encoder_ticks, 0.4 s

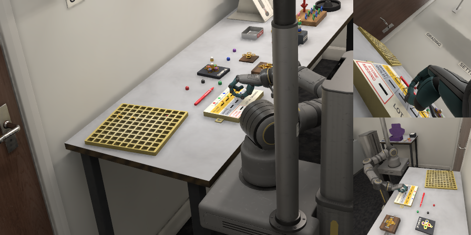R joints 130 98 85 92 -26 51 -83, 331 -378 889, 57 13 -81, 79 20 58, 0, tips 15 33 90, 16 43 92, 6 37 59. Torso joints 527. Base. Camera -466 1201 1844, 48 -72 -50, -86 -49 -11
3527,3159,3013,3092,1748,2632,1106,0,15,33,90,16,43,92,6,37,59,527,0,0,2048

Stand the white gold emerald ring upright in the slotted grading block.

3515,3162,3014,3074,1752,2646,1104,0,15,34,90,16,42,91,6,37,59,527,0,0,2048
